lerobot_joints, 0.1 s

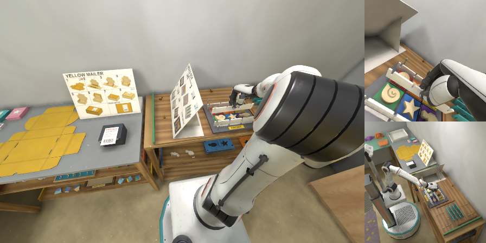R joints 43 4 115 38 44 -89, 540 -278 120, 10 0 -99, 99 0 10, 0, tips 20 56 176, 32 77 178, 7 77 178, -15 61 79, -31 59 72. Torso joints 389. Base. Camera 17 143 652, 64 -10 -76, -16 -99 0
{"j1.pos": 43.1, "j2.pos": 3.5, "j3.pos": 115.4, "j4.pos": 37.9, "j5.pos": 44.4, "j6.pos": -88.8, "grip.pos": 0, "thumb_x.pos": 20.2, "thumb_y.pos": 55.8, "thumb_z.pos": 176.2, "index_x.pos": 32.3, "index_y.pos": 76.5, "index_z.pos": 178.1, "middle_x.pos": 7.0, "middle_y.pos": 76.8, "middle_z.pos": 177.6, "ring_x.pos": -14.7, "ring_y.pos": 60.6, "ring_z.pos": 79.3, "little_x.pos": -31.3, "little_y.pos": 59.4, "little_z.pos": 72.4, "t1.pos": 389.4, "forward.pos": 0.0, "left.pos": 0.0, "turn_left.pos": 0.0}

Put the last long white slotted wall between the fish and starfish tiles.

{"j1.pos": 43.0, "j2.pos": 3.6, "j3.pos": 115.8, "j4.pos": 38.4, "j5.pos": 43.7, "j6.pos": -88.8, "grip.pos": 0, "thumb_x.pos": 25.4, "thumb_y.pos": 90.6, "thumb_z.pos": 160.6, "index_x.pos": 29.1, "index_y.pos": 57.9, "index_z.pos": 170.2, "middle_x.pos": 7.5, "middle_y.pos": 61.1, "middle_z.pos": 169.0, "ring_x.pos": -14.2, "ring_y.pos": 60.4, "ring_z.pos": 79.2, "little_x.pos": -30.6, "little_y.pos": 59.3, "little_z.pos": 72.5, "t1.pos": 389.3, "forward.pos": 0.0, "left.pos": 0.0, "turn_left.pos": 0.0}
